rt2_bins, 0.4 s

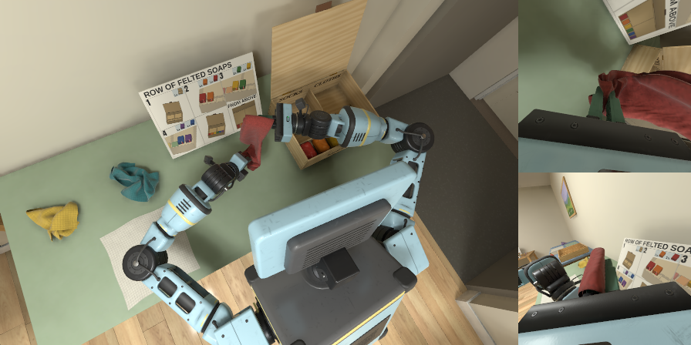R 589 -58 1140, 51 86 -1, 86 -51 0, 4. L 536 -22 948, 25 -66 -71, 23 -67 71, 8. Base. Camera 268 181 1868, 21 -23 -95, -49 -87 10

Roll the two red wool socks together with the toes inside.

0 128 128 128 128 128 128 243 128 128 128 127 128 128 138 128 128 128
